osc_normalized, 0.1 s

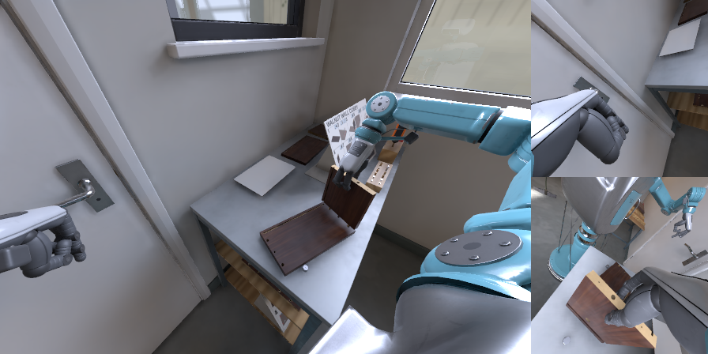R 350 -480 944, -3 -11 -99, -1 99 -11, 10, tips 15 28 127, 21 53 123, 2 51 120. L 469 127 1010, 0 0 -100, -97 26 0, 0, tips 21 -44 80, 18 -48 125, 6 -43 74. Base. Head -35 39. Camera 167 -48 1301, 63 -45 -63, -58 -82 0

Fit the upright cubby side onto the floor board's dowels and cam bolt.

[0.000, -0.002, -0.013, -0.001, -0.003, 0.000, 1.00, 0.000, 0.000, 0.000, 0.000, 0.000, 0.000, 0.000, 0.000, 0.000, 0.000, 0.000, 0.000, 0.000, 0.000, 0.000, 1.00, 0.000, 0.000, 0.000, 0.000, 0.000, 0.000, 0.000, 0.000, 0.000, 0.000, 0.000, 0.000, 0.000, 0.000]
